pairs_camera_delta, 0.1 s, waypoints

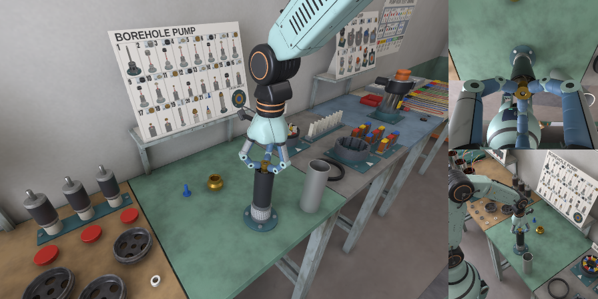R 104 44 553, 4 83 55, 99 -12 11, 20, tips 0 -18 132, 15 8 132, -16 8 132. Base. Camera 1336, -3 -84 -55

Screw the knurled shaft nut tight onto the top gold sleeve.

position x=+0 y=-1 z=+0 rotation rx=+1.1 ry=+30.6 rz=+20.4 grip=-14 thumb thumb_x=+0 thumb_y=+7 thumb_z=-4 index index_x=-10 index_y=-4 index_z=-7 middle middle_x=+10 middle_y=-6 middle_z=-6 | base forward=+0 left=+0 turn_left=+0.0
